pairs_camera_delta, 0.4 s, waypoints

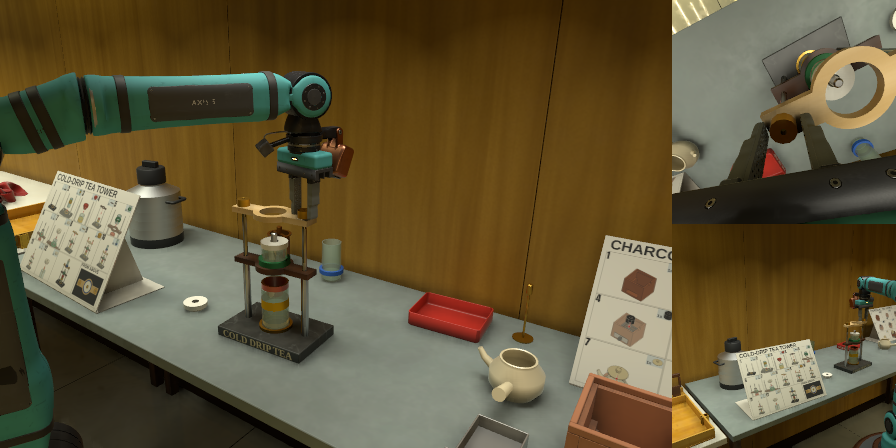R -63 -27 1037, -2 95 31, -72 -23 66, 36. Base. Camera 610, 1 -95 -32

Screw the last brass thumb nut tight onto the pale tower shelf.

position x=+0 y=+0 z=-1 rotation rx=+1.1 ry=-54.5 rz=-18.2 | base forward=+0 left=+0 turn_left=+0.0
